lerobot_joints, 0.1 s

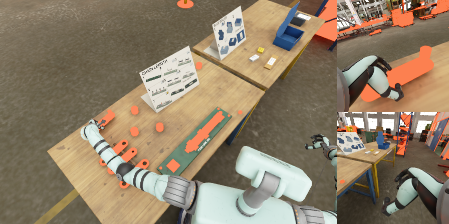R joints 20 55 27 131 93 -110 110, 467 -350 1052, 37 52 -77, 82 -58 0, 32, tips 13 8 92, 13 70 92, 5 36 62. L joints 19 59 52 51 67 -74 37, 408 795 891, 47 -22 -86, -42 -91 0, 27, tips 13 -13 92, 13 -67 92, 5 -38 53. Torso joints 210. Base. Camera -124 235 1916, 57 13 -81, 22 -97 0
{"right_j1.pos": 19.7, "right_j2.pos": 55.4, "right_j3.pos": 26.6, "right_j4.pos": 130.6, "right_j5.pos": 92.6, "right_j6.pos": -110.2, "right_j7.pos": 110.3, "right_grip.pos": 40, "right_thumb_x.pos": 13.1, "right_thumb_y.pos": 8.0, "right_thumb_z.pos": 91.8, "right_index_x.pos": 12.6, "right_index_y.pos": 69.8, "right_index_z.pos": 92.3, "right_middle_x.pos": 5.1, "right_middle_y.pos": 36.1, "right_middle_z.pos": 62.0, "left_j1.pos": 18.7, "left_j2.pos": 58.7, "left_j3.pos": 52.1, "left_j4.pos": 50.9, "left_j5.pos": 67.0, "left_j6.pos": -74.4, "left_j7.pos": 37.0, "left_grip.pos": 34, "left_thumb_x.pos": 12.9, "left_thumb_y.pos": -12.6, "left_thumb_z.pos": 92.3, "left_index_x.pos": 12.9, "left_index_y.pos": -67.2, "left_index_z.pos": 91.9, "left_middle_x.pos": 5.4, "left_middle_y.pos": -37.9, "left_middle_z.pos": 52.6, "t1.pos": 209.6, "forward.pos": 0.0, "left.pos": 0.0, "turn_left.pos": 0.0}

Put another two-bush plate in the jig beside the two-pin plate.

{"right_j1.pos": 19.5, "right_j2.pos": 55.2, "right_j3.pos": 26.8, "right_j4.pos": 130.5, "right_j5.pos": 92.7, "right_j6.pos": -110.1, "right_j7.pos": 110.0, "right_grip.pos": 41, "right_thumb_x.pos": 12.9, "right_thumb_y.pos": 7.0, "right_thumb_z.pos": 92.0, "right_index_x.pos": 12.6, "right_index_y.pos": 69.9, "right_index_z.pos": 92.2, "right_middle_x.pos": 5.1, "right_middle_y.pos": 36.6, "right_middle_z.pos": 61.3, "left_j1.pos": 18.1, "left_j2.pos": 59.3, "left_j3.pos": 52.4, "left_j4.pos": 53.9, "left_j5.pos": 68.3, "left_j6.pos": -77.8, "left_j7.pos": 39.7, "left_grip.pos": 15, "left_thumb_x.pos": 14.4, "left_thumb_y.pos": -30.5, "left_thumb_z.pos": 86.0, "left_index_x.pos": 16.1, "left_index_y.pos": -48.8, "left_index_z.pos": 85.1, "left_middle_x.pos": 5.4, "left_middle_y.pos": -38.0, "left_middle_z.pos": 52.6, "t1.pos": 209.8, "forward.pos": 0.0, "left.pos": 0.1, "turn_left.pos": 0.0}
